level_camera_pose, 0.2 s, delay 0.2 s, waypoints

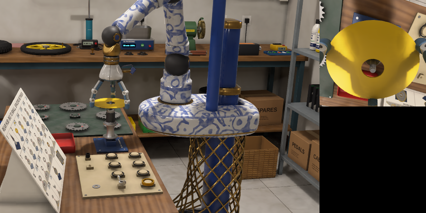R -166 519 1793, 0 100 0, -2 0 -100, 132, tips 0 -74 148, 65 37 148, -64 37 148. Base. Camera 689, 1 28 96, 100 -4 0
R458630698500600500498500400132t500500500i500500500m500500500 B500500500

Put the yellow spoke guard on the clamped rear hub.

R458633698500600499499499400119t500515502i477489504m524488504
